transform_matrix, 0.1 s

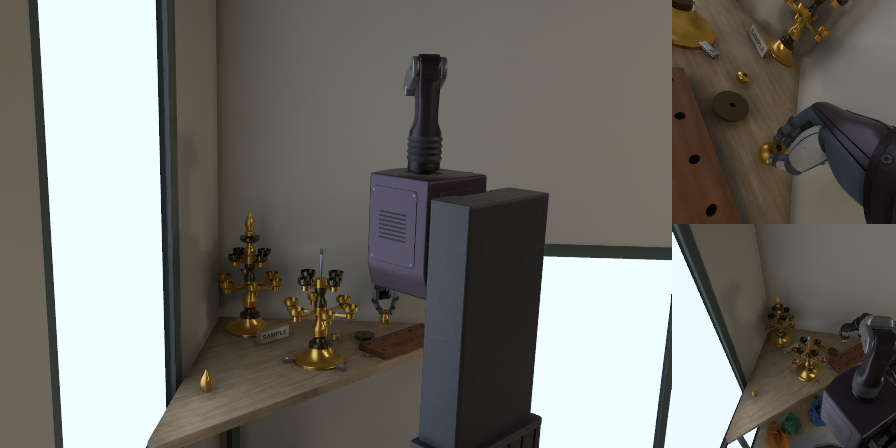R 505 -412 61, 0 0 -100, 87 50 0, 13, tips 13 24 104, 20 50 106, 5 49 105, -8 34 51, -18 33 46. Base. Camera -804 1033 704, 71 -68 -20, -69 -73 2
matrix: -0.502 0.865 0.001 0.505 0.865 0.502 -0.003 -0.412 -0.003 0.000 -1.000 0.061; gripper: 0.013; thumb: 0.013 0.024 0.104; index: 0.020 0.050 0.106; middle: 0.005 0.049 0.105; ring: -0.008 0.034 0.051; little: -0.018 0.033 0.046
base: 0.000 0.000 0.000

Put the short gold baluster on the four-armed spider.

matrix: -0.509 0.861 0.001 0.504 0.861 0.509 -0.002 -0.399 -0.002 0.000 -1.000 0.113; gripper: 0.000; thumb: 0.014 0.035 0.101; index: 0.019 0.044 0.104; middle: 0.005 0.046 0.103; ring: -0.008 0.034 0.050; little: -0.018 0.033 0.045
